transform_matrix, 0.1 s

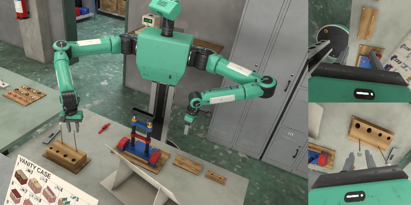R 621 -341 227, -2 2 -100, 30 -95 -3, 32. L 388 258 241, 0 -1 -100, 98 -21 0, 60. Base. Camera 1537 269 1141, -82 -16 -55, -26 96 10
right matrix: 0.953 0.303 -0.023 0.621 0.304 -0.952 0.025 -0.341 -0.015 -0.031 -0.999 0.227; gripper: 0.032
left matrix: 0.207 0.978 -0.004 0.388 0.978 -0.207 -0.012 0.258 -0.013 -0.001 -1.000 0.241; gripper: 0.060
base: 0.000 0.000 0.000

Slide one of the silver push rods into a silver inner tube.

right matrix: 0.952 0.304 -0.020 0.621 0.304 -0.952 0.024 -0.342 -0.012 -0.029 -0.999 0.223
left matrix: 0.207 0.978 -0.004 0.387 0.978 -0.207 -0.012 0.258 -0.012 -0.001 -1.000 0.241
